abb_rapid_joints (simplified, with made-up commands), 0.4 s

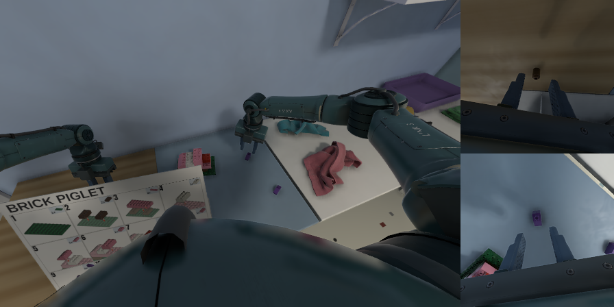R joints 74 33 -97 70 -97 69 76, 543 -215 830, 1 3 -100, -61 -79 -3, 40. L joints 82 31 -121 52 110 -78 4, 502 324 817, -33 6 -94, -23 -97 2, 40. Torso joints 442. Base. Head -15 50. Camera 104 -20 1365, 62 -17 -77, -26 -97 0
T_ROB_R: MoveAbsJ [74.0,33.3,-97.1,70.2,-96.7,69.3,76.1], v10, fine, tool0;
T_ROB_R: g_MoveTo 40.3;
T_ROB_L: MoveAbsJ [81.5,31.0,-120.7,52.2,109.7,-77.7,3.8], v10, fine, tool0;
T_ROB_L: g_MoveTo 40.4;
Set_torso [441.6];
Set_base [0.0,0.0,0.0];
Set_head [-15.1,50.0];

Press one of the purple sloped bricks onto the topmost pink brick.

T_ROB_R: MoveAbsJ [73.0,32.1,-97.6,68.1,-97.7,69.1,80.8], v40, fine, tool0;
Set_base [0.1,0.1,0.0];
Set_head [-15.0,49.9];
